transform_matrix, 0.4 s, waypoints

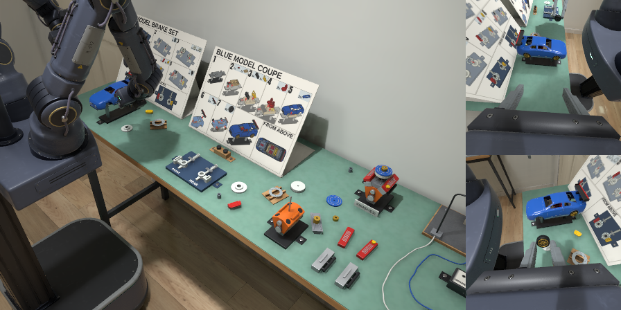R 320 -113 133, 7 73 -68, 100 -10 -1, 27. L 371 249 166, -1 -71 -71, -100 1 0, 80. Base. Camera -296 -1135 807, 59 52 -62, 67 -75 1
right matrix: 0.074 0.995 0.066 0.320 0.677 -0.099 0.729 -0.113 0.732 -0.009 -0.681 0.133; gripper: 0.027
left matrix: -0.008 -1.000 -0.011 0.371 -0.708 0.013 -0.706 0.249 0.706 0.002 -0.708 0.166; gripper: 0.080
base: 0.000 0.000 0.000

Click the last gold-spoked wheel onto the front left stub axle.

right matrix: 0.011 1.000 0.023 0.320 0.319 -0.025 0.948 -0.065 0.948 -0.003 -0.319 0.081; gripper: 0.016
left matrix: -0.008 -1.000 -0.011 0.371 -0.708 0.014 -0.706 0.249 0.706 0.002 -0.708 0.166
